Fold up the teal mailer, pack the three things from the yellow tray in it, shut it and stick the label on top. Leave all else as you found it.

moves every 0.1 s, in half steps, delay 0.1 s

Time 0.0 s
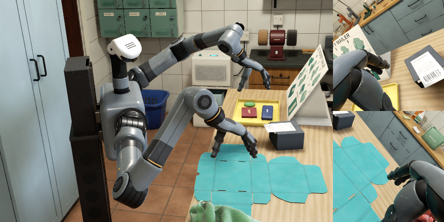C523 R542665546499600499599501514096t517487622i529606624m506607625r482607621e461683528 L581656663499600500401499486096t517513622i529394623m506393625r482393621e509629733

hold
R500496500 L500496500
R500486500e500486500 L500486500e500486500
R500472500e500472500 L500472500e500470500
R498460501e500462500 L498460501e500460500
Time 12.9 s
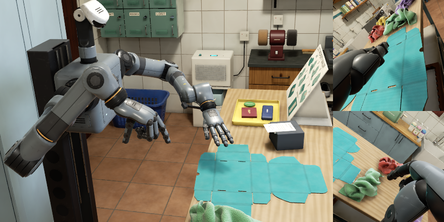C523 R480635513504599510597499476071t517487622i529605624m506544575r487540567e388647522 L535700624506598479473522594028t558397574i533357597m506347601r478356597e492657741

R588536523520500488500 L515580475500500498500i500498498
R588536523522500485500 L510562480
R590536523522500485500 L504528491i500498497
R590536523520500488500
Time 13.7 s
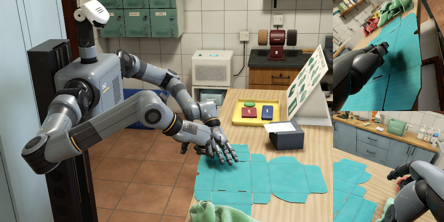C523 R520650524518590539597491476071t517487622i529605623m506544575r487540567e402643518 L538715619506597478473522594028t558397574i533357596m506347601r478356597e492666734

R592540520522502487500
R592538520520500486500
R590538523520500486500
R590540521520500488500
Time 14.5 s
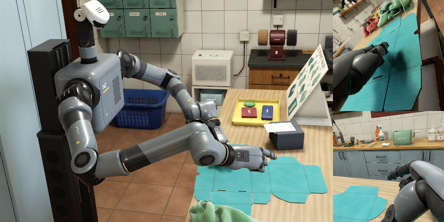C523 R559668535530569566595484474071t517487622i529605624m506544575r487540567e433659525 L538715619506597478473522594028t558397574i533357596m506347601r478356597e492666734

R565580509523498491500
R561584508523498491500
R555580507521498494500
R546568507517498495500
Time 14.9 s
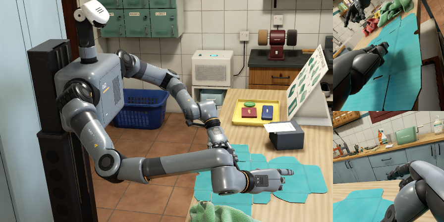C523 R573684537531555577595483474071t517487622i529605624m506544575r487540567e449665536 L538715619506597478473522594028t558397574i533357596m506347601r478356597e492666734

R526542509509500496500
hold
R500500498500502500500 L498498500
hold
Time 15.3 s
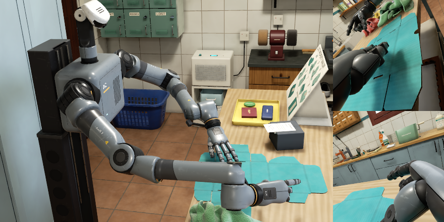C523 R578691539532549581595482473071t517487622i529605624m506544575r487540567e459664543 L538715619506597478473522594028t558397574i533357596m506347601r478356597e492666734

R500500500
hold
hold
hold
L500504500
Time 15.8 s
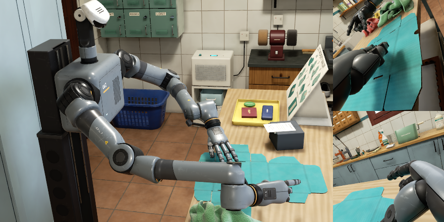C523 R578691539532549581595483473071t517487622i529605624m506544575r487540567e459664543 L538715619506597478473522594028t558397574i533357596m506347601r478356597e492666734

L500510500
L500514500
L500512500
L498510500
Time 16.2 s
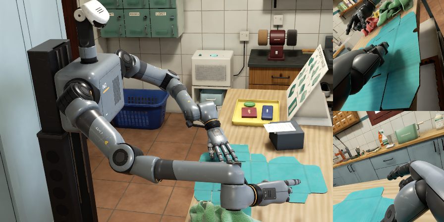C523 R578691538532549581595483473071t517487622i529605623m506544575r487540567e459664543 L538717619506597478473522594028t558397574i533357596m506347601r478356597e492667733

L498510500
L500512500
L500512500
L500512500
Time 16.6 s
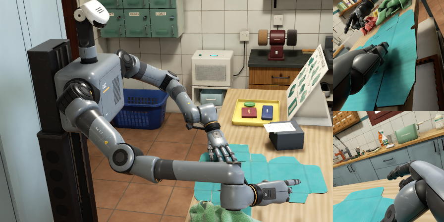C523 R578691538532549581595483473071t517487622i529605624m506544575r487540567e459664543 L538719619506597478473522594028t558397574i533357596m506347601r478356597e492668733

L500512502
L500512500
L500512500i500501501m500502503
Lm500503504r500501501
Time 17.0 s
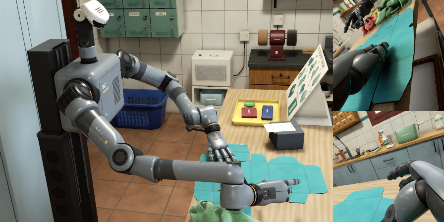C523 R578691539532549581595483473071t517487622i529605624m506544575r487540567e459664543 L538721619507597477473524593029t558397574i533356595m506345599r478355596e491669733

L500510500i500502502
L500512500i500502503m500503503
L500512502m500503503r500502502
L498512511i500503503m500504505
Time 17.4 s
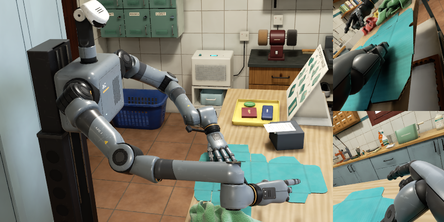C523 R578691539532549581595483473071t517487622i529605624m506544575r487540567e459664543 L538721619507597476473525593030t558397574i533356595m506345599r478355596e491669733

L498514521i500502502m500505506
L496514529i500502503m500506507
L493514534i499504505r500503503
R503500504 L486514533m500507508r500503504
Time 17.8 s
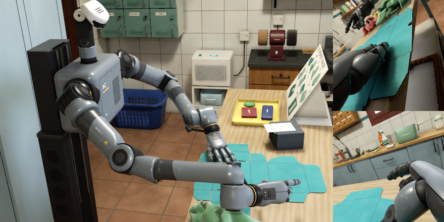C523 R578691538532549581595483473071t517487622i529605624m506544575r487540567e459664543 L537722622508597476474525593031t558397574i534355594m506344598r478355595e490668736

L478514531i500503504m500508509
L469516527i499504504m500508509r500503504
L464516522m500509510
L462516516m500510510
